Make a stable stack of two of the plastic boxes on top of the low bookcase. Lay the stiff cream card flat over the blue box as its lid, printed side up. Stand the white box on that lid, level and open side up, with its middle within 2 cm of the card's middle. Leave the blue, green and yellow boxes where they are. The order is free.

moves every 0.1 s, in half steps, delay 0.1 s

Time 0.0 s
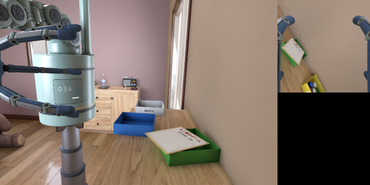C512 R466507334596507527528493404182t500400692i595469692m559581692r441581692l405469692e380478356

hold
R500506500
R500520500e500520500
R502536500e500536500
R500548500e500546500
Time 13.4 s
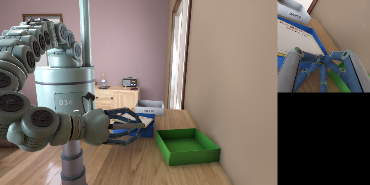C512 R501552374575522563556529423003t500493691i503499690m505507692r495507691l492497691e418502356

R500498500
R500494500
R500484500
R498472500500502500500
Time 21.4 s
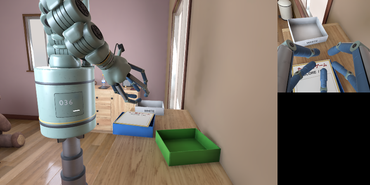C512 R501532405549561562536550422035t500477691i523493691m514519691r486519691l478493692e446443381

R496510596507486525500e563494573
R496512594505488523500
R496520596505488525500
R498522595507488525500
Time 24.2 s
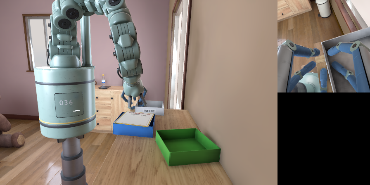C512 R497556456507568573524570433034t500477691i523493691m514519691r486519691l478493692e479455417

R504502501t500505500r503496500
R504500501t500505500i496501500m497496500r503496500l505502500
Rt500505500i496501500m497496500r503496500l505502500
Rt500505500i496501500m497496500r503496500l505502500
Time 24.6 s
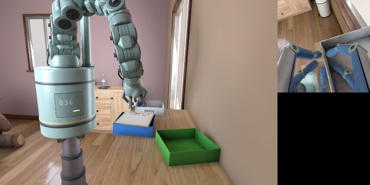C512 R497557457507568573524570432021t500484691i518494691m510514691r490514691l484495692e479456417

Rt500505500i496501500m497496500r503496500l505502500
Rt500505500i496501500m497496500r503496500l505502500
Rt500505500i496501500m497496500r503496500l505502500
Rt500505500i496501501m497496500r503496500l505502500
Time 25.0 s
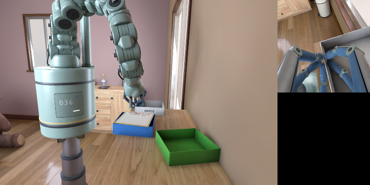C512 R497557457507568573524570432010t500490692i513496691m507510692r494509692l490497692e479456417

Rt500506500i496501501m500500499r503495500l506502500
Rt500507499i495502500m500500499r504495499l506502499
Rt500504498i497501498m497496498r503496498l504501498
Rt500512494i486505493m490486494r509487492l515505492
Rt500520490i475508487m484477488r516478486l526508486
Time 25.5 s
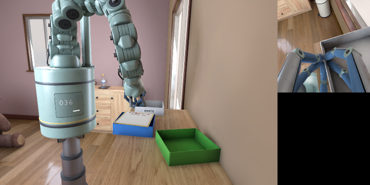C512 R497557457507568573524570432006t500492693i511497692m507509691r495507693l493498692e479456417

Rt500525487i469510483m480473483r520473482l532510482
Rt500524488
hold
R500496500
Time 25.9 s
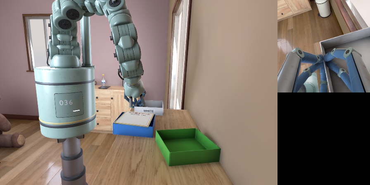C512 R497557457507568573524570432002t500494692i508497690m505507691r496506691l496499691e479456417

R500490500
R500476500
R500462498
R497450492
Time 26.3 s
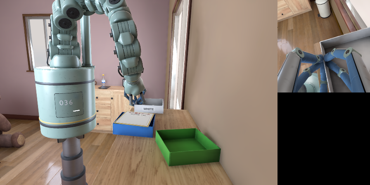C512 R497553457507568573524570432002t500494692i508497690m505507691r496506691l496499691e479454418

R495444479
R487450460
R480460439502502500500
R474472418
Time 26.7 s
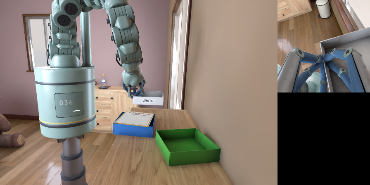C512 R495543450507569572524569432002t500494692i508497690m505507691r496506691l496499691e476445418

R470482405500502500500
R469492401500504500500
R469498399
R467504399500504500500
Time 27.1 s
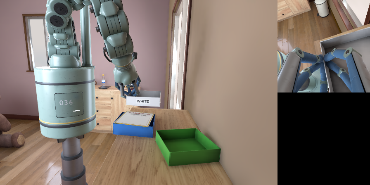C512 R489539430509568572522570432002t500494692i508497690m505507691r496506691l496499691e466443401

R469506399500504500500
R473510412500504500500
R476510424
R483508447
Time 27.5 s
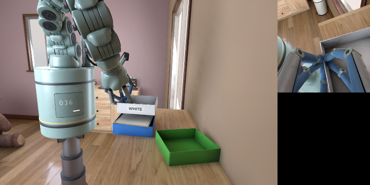C512 R483541410511568573520570431002t500494692i508497690m505507691r496506691l496499691e453449382

R490506466498502498500
R496504487
hold
hold
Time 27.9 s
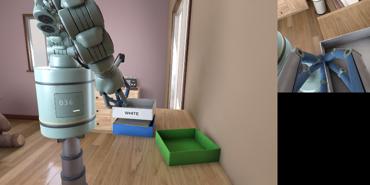C512 R481542403512568572520570431002t500494692i508497690m505507691r496506691l496499691e448452375

hold
hold
R500504500e496508497
R500506500500498502500e496512499
R500510500498496502500
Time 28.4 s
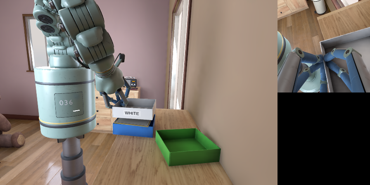C512 R481542403512568572520569431002t500494692i508497690m505507691r496506691l496499691e448453375

R502514500
R502516500498498502500
R500516500498498502500
R500514502
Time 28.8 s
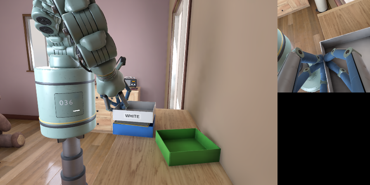C512 R481545403509569571521569430002t500494692i508497690m505507691r496506691l496499691e448455375

R498510502500498500500t500523488i472509485m482475484r519474483l528509484
Rt500515492i480506490m487483489r513482488l519506489
R498502500t500499497i497501497m498498497r502498496l500500497
Rt500488500i509497501m506508501r494509500l487496501
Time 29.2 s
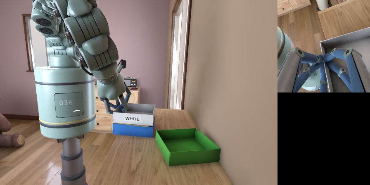C512 R481547403508570571521569431002t500493692i508497690m505507691r496506691l496499691e449457374

Rt500487501i511496501m507509501r492510501l486496501
Rt500488502i511496502m507509502r492511502
Rt500496501i505498501m503504501r497505501
Rt500501500i501500500m500501500r500501500
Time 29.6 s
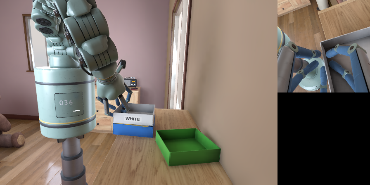C512 R481547403508570571521569430027t500480692i519494691m512516691r488516691l482494691e448457375

Ri499500500
R500498500r501499500
R498494500i499500500m499499500
R498488500
R498476498
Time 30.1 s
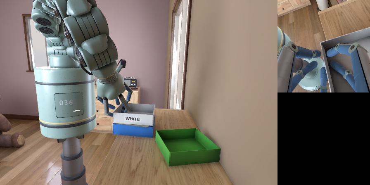C512 R480546403508570571521569430028t500480692i520494692m512517692r488516692l481494691e448456375

R499464496
R491452493
R481440489t500497500i502499500m501502500r499502500l498499500
R469432488t500492500i507498500m505507500r496506500l493498500
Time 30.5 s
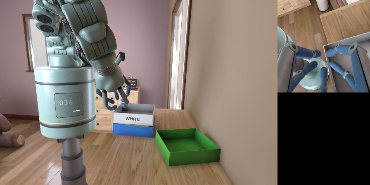C512 R480539402508570571521568430027t500480692i519494692m511516692r488516692l481494691e448450376

R462430485t500487500i512496500m508511500r492510500l488496500
R460434485t500484500i515495500m510513500r491513500l485495500
R463444489t500487500i513496500m508511500r492511500l487496500
R473460490l492497500
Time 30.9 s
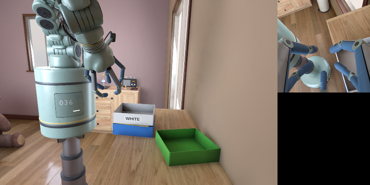C512 R472525400508570571522568430054t500466692i531490692m519527692r481526692l469490691e443438378

R482474496
R492488499
hold
hold
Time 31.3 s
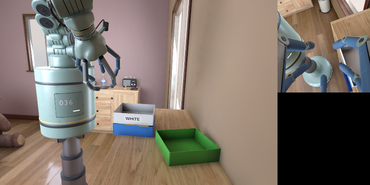C512 R468518398508570571521568430070t500459692i539487692m524533692r476533692l461487691e440434378

hold
hold
hold
hold
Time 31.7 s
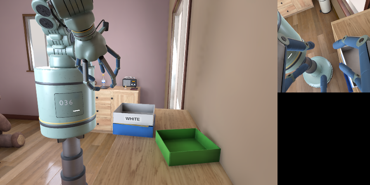C512 R468518398508570571521569431070t500459692i539487692m524533692r476533692l461487691e440434378

hold
hold
hold
hold
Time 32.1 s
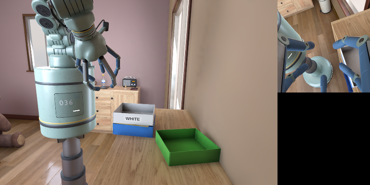C512 R468518398508570571521569431070t500459692i539487692m524533692r476533692l461487691e440434378

hold
hold
hold
hold
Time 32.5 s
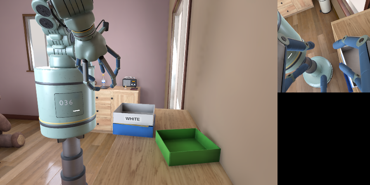C512 R468518398508570571521569431070t500459692i539487692m524533692r476533692l461487691e440434378

done
